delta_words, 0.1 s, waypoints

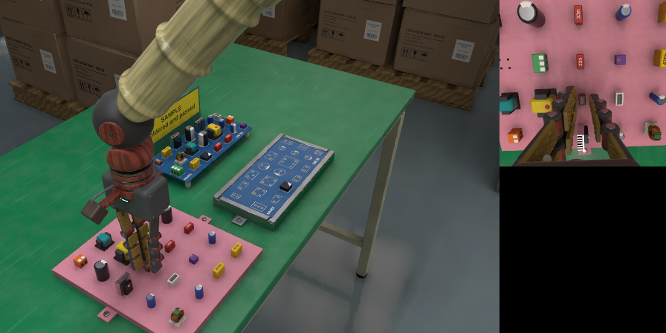R -166 619 567, 1 100 0, 85 0 -53, 19. Camera 659, 1 60 80, 100 -1 0

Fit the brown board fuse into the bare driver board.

R left 1 down 5 tipaway 0 close 11
